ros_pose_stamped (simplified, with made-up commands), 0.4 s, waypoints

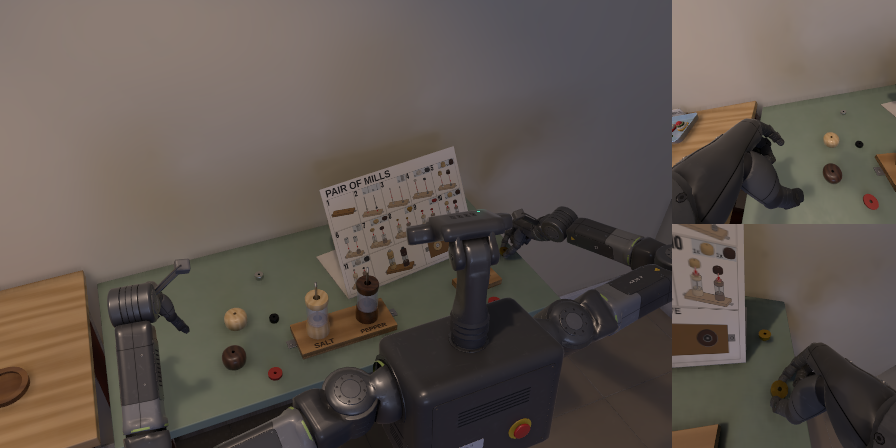R 504 -440 21, 15 36 -92, 92 -39 0, 12, tips 15 26 124, 16 61 126, 7 43 72, -10 41 64, -21 40 57. L 373 474 255, 11 -37 -92, -96 -29 1, 48, tips 15 -4 124, 15 -89 125, 7 -44 74, -10 -40 66, -22 -39 60. Base. Camera -531 452 1164, 73 -27 -63, -36 -93 -2
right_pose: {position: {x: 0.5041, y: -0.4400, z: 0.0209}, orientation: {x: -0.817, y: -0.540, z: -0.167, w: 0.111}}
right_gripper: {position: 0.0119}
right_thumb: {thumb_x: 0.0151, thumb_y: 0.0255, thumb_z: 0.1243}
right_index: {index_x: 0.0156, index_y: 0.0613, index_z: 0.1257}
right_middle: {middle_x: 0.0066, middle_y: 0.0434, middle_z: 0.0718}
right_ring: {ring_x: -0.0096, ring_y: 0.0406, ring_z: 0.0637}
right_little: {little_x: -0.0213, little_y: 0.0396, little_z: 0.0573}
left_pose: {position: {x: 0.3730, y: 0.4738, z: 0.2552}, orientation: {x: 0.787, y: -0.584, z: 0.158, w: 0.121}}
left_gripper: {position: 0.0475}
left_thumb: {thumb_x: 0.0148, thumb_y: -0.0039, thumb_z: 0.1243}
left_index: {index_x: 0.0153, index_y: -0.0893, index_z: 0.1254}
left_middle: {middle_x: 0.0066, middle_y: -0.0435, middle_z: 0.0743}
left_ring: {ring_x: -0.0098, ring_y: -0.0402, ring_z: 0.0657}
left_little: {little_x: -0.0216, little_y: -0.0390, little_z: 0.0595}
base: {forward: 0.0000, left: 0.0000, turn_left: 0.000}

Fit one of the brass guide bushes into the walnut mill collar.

right_pose: {position: {x: 0.5046, y: -0.4391, z: 0.0310}, orientation: {x: -0.817, y: -0.540, z: -0.167, w: 0.112}}
right_gripper: {position: 0.0000}
right_thumb: {thumb_x: 0.0160, thumb_y: 0.0405, thumb_z: 0.1205}
right_index: {index_x: 0.0176, index_y: 0.0454, index_z: 0.1207}
right_middle: {middle_x: 0.0066, middle_y: 0.0435, middle_z: 0.0673}
right_ring: {ring_x: -0.0096, ring_y: 0.0406, ring_z: 0.0595}
right_little: {little_x: -0.0203, little_y: 0.0406, little_z: 0.0545}
left_pose: {position: {x: 0.3728, y: 0.4738, z: 0.2553}, orientation: {x: 0.787, y: -0.584, z: 0.158, w: 0.121}}
left_gripper: {position: 0.0471}
left_thumb: {thumb_x: 0.0148, thumb_y: -0.0040, thumb_z: 0.1243}
left_index: {index_x: 0.0154, index_y: -0.0895, index_z: 0.1254}
left_middle: {middle_x: 0.0066, middle_y: -0.0436, middle_z: 0.0740}
left_little: {little_x: -0.0210, little_y: -0.0391, little_z: 0.0588}
base: {forward: 0.0000, left: -0.0001, turn_left: 0.000}
